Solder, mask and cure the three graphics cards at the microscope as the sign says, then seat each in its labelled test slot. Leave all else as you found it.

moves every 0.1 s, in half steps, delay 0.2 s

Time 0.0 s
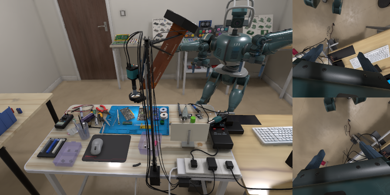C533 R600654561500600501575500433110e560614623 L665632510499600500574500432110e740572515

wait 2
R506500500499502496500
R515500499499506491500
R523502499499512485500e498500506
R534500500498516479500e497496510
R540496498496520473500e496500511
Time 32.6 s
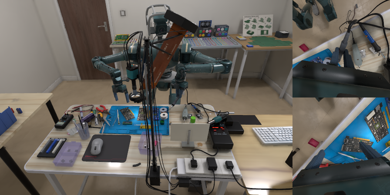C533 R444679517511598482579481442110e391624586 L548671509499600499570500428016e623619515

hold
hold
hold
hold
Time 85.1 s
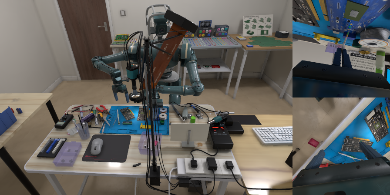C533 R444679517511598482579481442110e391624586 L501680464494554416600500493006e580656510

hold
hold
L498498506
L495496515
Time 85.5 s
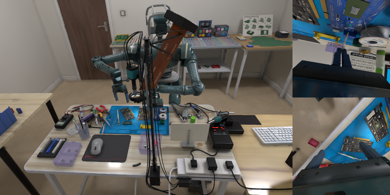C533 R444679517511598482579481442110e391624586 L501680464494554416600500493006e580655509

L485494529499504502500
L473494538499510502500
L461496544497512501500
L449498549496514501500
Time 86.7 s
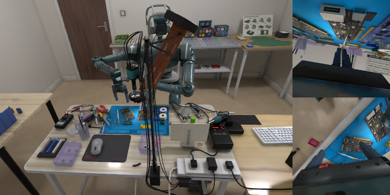C533 R444679517511598482579481442110e391624586 L477679488474549417595501470006e563659513

hold
hold
L500500500
hold
hold
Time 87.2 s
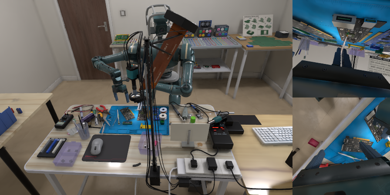C533 R444679517511598482579481442110e391624586 L475680489473549417595501470006e561660514

L499502502501500498500
L501506503
L502510501
L500512500
L500508500
L500506500
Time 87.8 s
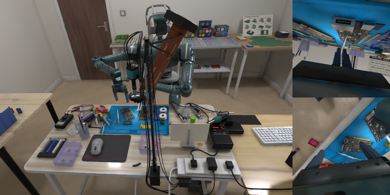C533 R444679517511598482579481442110e391624586 L475682489473549417595501470006e561661514

hold
L500504500
Le499494496
L501502498
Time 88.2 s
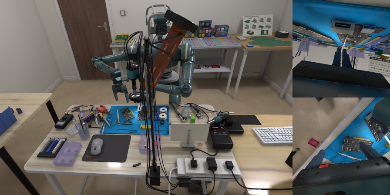C533 R444679517511598482579481442110e391624586 L475682489473549417595501470006e561661514

hold
hold
L499500497
hold
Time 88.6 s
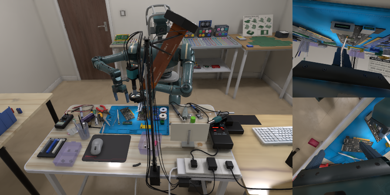C533 R444679517511598482579481442110e391624586 L475683489474550417595501470006e561660514

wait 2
L501500498
hold
L499502497
hold
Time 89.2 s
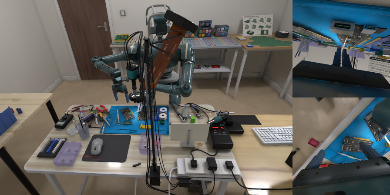C533 R444679517511598482579481442110e391624586 L475683488474550417595501470006e561660514

hold
L501500498
hold
hold
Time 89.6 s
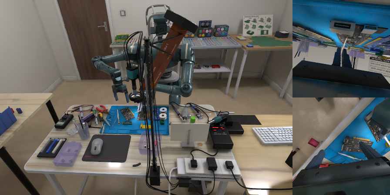C533 R444679517511598482579481442110e391624586 L474683488473550417595501470006e561660514

hold
L499502497
hold
hold
hold
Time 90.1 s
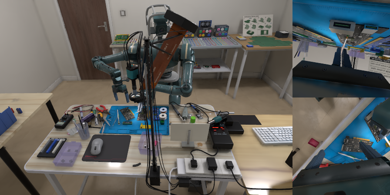C533 R444679517511598482579481442110e391624586 L474683488474550417595501470006e561660514

L501500498
hold
hold
L499502497
hold
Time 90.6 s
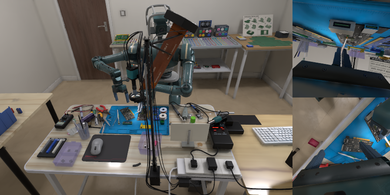C533 R444679517511598482579481442110e391624586 L474683487473550417595501470006e562660513

L501500498
L501498498
L499492497
L499486497
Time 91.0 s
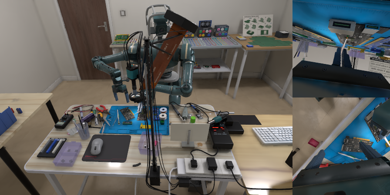C533 R444679517511598482579481442110e391624586 L474683487473550417595501470006e562660513

L499486497
L501490496
L501494498
hold
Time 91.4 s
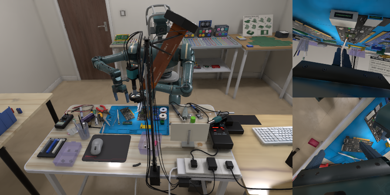C533 R444679517511598482579481442110e391624586 L474680486473549417595501470006e561659513

hold
hold
L508500502
L518500502
L540498492502502501500
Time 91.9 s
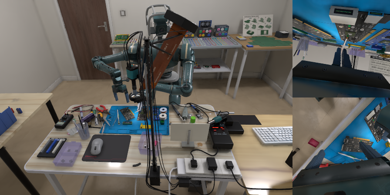C533 R443679517511598482579481442110e391624586 L475680486473549417595501470006e562659513

R501500498500496500460 L557496478503506499500e570490485
R500498494499488502460 L568494459504510499500e588478482
R498498487499476502460 L567494440507512498500e595470484
R496498473499456504460 L552494422510518495500e588460486
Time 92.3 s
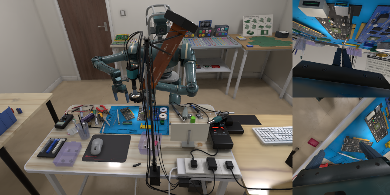C533 R443679517511598483582481446101e391624586 L486679482470551419594501466006e576657510

R493496464498440506460 L532494414510526495500e571454487
R490494459500432506460 L517494413511532493500e556452488
R491494457499428508460 L507494420511540491500e540448487
R491496457498426508468 L495498444512548489500e526442485
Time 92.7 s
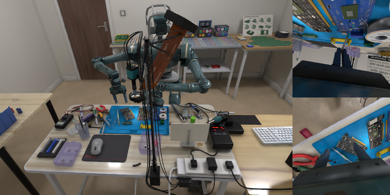C533 R442678510515598488597484484065e393624580 L494678464458558430586500449006e592647507

R490496459498426508500 L488502471512556487500
R493496456498430508500 L484502491511560485500
R499500456498434508500 L483502501509562484500
R508504450498438508500 L481506507509560484500
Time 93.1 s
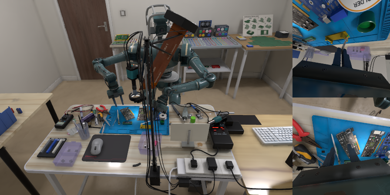C533 R440677500515599494592489538033e397624570 L492678455442568456558498419006e596635504

R516508444499438510500 L483510507509560484500
R522510438498436512500 L487518508508560482500
R526512431496432511500 L488526511507558479500
R525512428496432511500 L492534512504548480500
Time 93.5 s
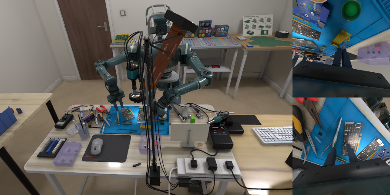C533 R443678487510600500564494577033e407624556 L489680456439578488517498401006e587632502

R526514431497434510500 L498536508500530485500
R524512438497442510500 L499530504499516491500
R516506455498458508500 L499520502
R508502473498476506500 L500510500
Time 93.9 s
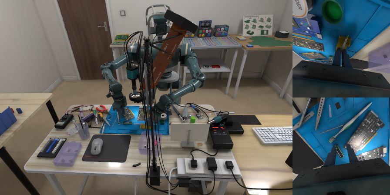C533 R449681472502600501520499598033e422625543 L488687458447585505491500400006e576634501

R503502490497490501500
R501502498e498496499
Re498494499
hold
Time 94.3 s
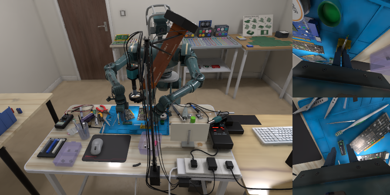C533 R450682469501600500509500600033e425624540 L488688458447585505490499400006e576635501

hold
R497512491 L500504500500500500514
R496522480 L500502500
R497526476 L501490498
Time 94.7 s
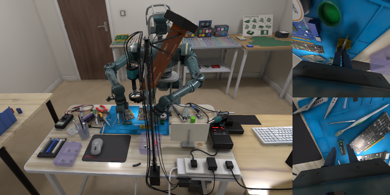C533 R450682468501600500509500600033e426624540 L488689458447585505490499400010e576634501

R497526478500500500500 L505474497501496498500
R498528487 L520468496502484494500
R499528496 L538470491502472492500
R501518498 L554476488504460489500e547466496
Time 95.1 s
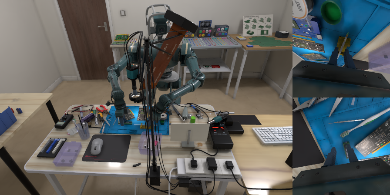C533 R449688464501600500509500600033e432627537 L490684457449586502496500400020e578632501

R500510500500500500500 L563484486505452485500e547462498
R500498500 L566488485507450485500e542466501
R500484500 L564488485507452485500
R500482500 L552488489506460487500
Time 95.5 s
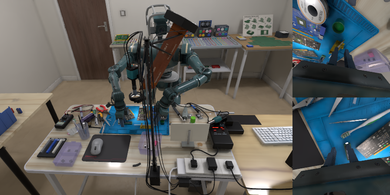C533 R449689464501600501509499600034e433627537 L503680454459591490529502404020e589624501

L537492495505472491500
L520496496502486494500
hold
L500500500500500500500
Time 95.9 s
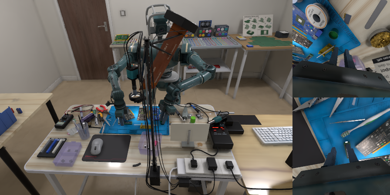C533 R449687464501600500509500600033e432626537 L512678453468594484550503413020e593621501

hold
R502500501
R511500504501500498500
R520498509499500496500
R533498515500500494500
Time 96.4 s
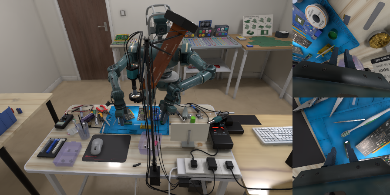C533 R450687464501600500509500600033e432626537 L512678453468594484550503413020e593621501

R540502519500500494500
R533510515499500496500
R518516508
R508518502501500498500
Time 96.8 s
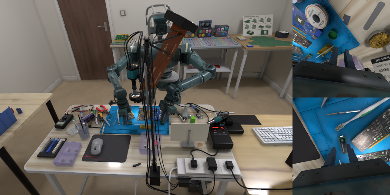C533 R457687467505600500509500600033e429628539 L512678453468594484550503413020e593621501

R502516501
R502510501
hold
hold
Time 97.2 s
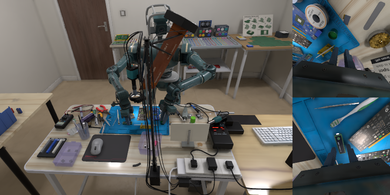C533 R459691468506600500509499600033e430630539 L512678453468594484550503413020e593621501

R500498500500500500467
hold
hold
hold
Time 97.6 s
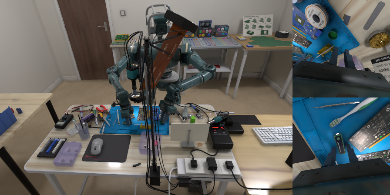C533 R459691468506600500509499600027e430630539 L512678453468594484550503413020e593621501

hold
hold
R498494499498500499500e493490502
R498486499497502497500
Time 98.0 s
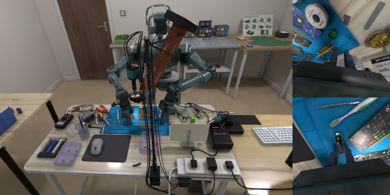C533 R459691468506600500509499600021e430630539 L512678453468594484550503413020e593621501

R492476504490510491500
R486472510483518482500
R476476517473528473500
R470480522465534464500
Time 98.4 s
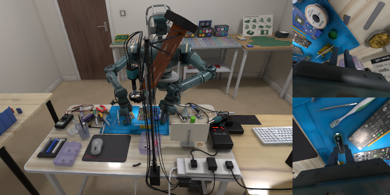C533 R457686469513599492516506598021e421628543 L512678453468593484550503413020e593621501

R466478523460538460500
R463478524460540460500
R462478526460540460500
R460476525458540459500e447512613
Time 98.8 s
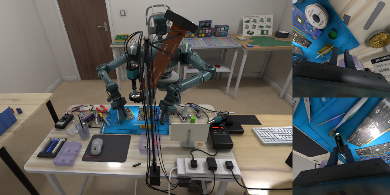C533 R450682474533585458548523585021e401634566 L512678453468593484550503413020e593621501

R460474525458540459500
R460474525460538460500
R466478523465532466500
R473480519469528471500
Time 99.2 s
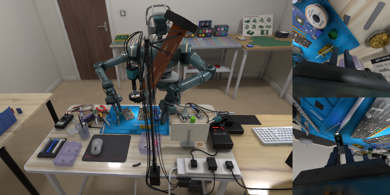C533 R441676480536556425578525557021e392636590 L512678453468593484550503413020e593621501

R480482517475524473500
R495488515480522477500
R513494511483524482500e531582535
R529498507484526484500e545596523
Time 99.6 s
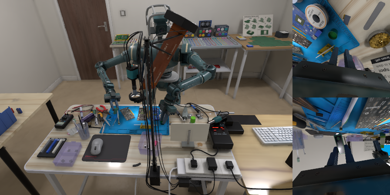C533 R437672484529533410592517536021e393645602 L512678453468594484550503413020e593621501

R558502502490526486500
R587508498497526491500
R600510496500526494500
R603510493500526494500
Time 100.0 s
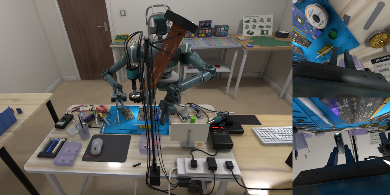C533 R450673485514524404598509516021e407668603 L512678453468594484550503413020e593621501

R602510490502524494500e625582456
R598506487504522495500e620560452
R591504483506520494500
R584502479506518494500
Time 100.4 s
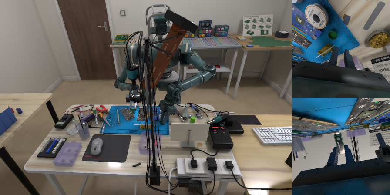C533 R472674483497525403600505498021e434687594 L512678453468594484550503413020e593621501

R581500475506518494500
R579502475508518494500
R575502476508518496500e593492452
R567500479508516496500e563484449
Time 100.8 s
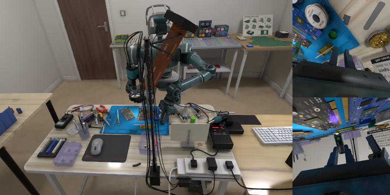C533 R490675478484531406599500483021e459692584 L512678453468594484550503413020e593621501

R549500484506510495500e530482453
R528500490503506497500e509486465
R512500495e499492483
R504500499500500500500
